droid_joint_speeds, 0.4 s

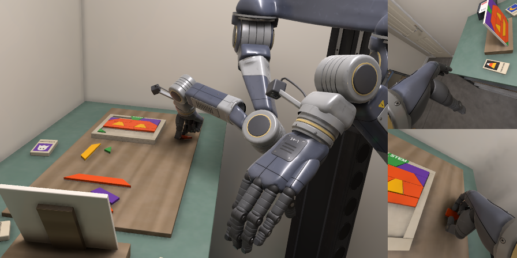R joints -54 46 121 124 -70 -75 75, 162 -410 16, 7 -12 -99, -86 -51 0, 8, tips 18 30 107, 18 63 108, 7 44 70, -10 40 62, -21 40 56. L joints 52 55 -49 105 40 -98 20, 517 278 198, 0 0 -100, -100 0 0, 96, tips 15 12 123, 21 -106 124, 4 -106 125, -13 -107 122, -28 -104 102. Torso joints 621. Base. Camera 911 596 517, -58 -73 -35, -80 60 7

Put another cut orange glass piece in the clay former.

[0.09, -0.04, -0.31, 0.17, 0.00, -0.13, -0.41, 1.00, 0.000, 0.000, 0.000, 0.000, 0.000, 0.000, 0.000, 0.000, -0.009, 0.000, 0.002, -0.007, -0.003, 0.004, -0.006, 0.00, 0.00, 0.00, 0.00, 0.00, 0.00, 0.00, 0.00, 0.000, 0.000, 0.000, 0.000, 0.000, 0.000, 0.000, 0.000, 0.000, 0.000, 0.000, 0.000, 0.000, 0.000, 0.000, 0.000, 0.000, 0.000, 0.000]
